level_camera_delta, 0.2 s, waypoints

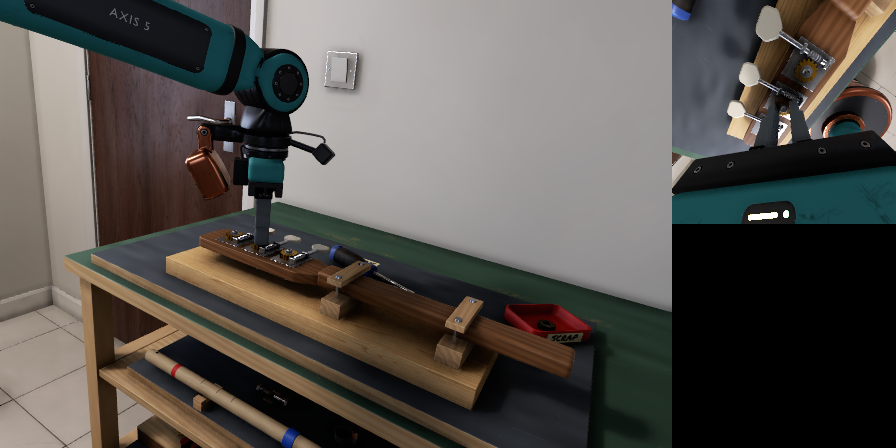R -91 226 634, 0 100 1, 18 1 -98, 16. Camera 335, 3 30 95, 99 -11 0

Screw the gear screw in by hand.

R500500501499471500484
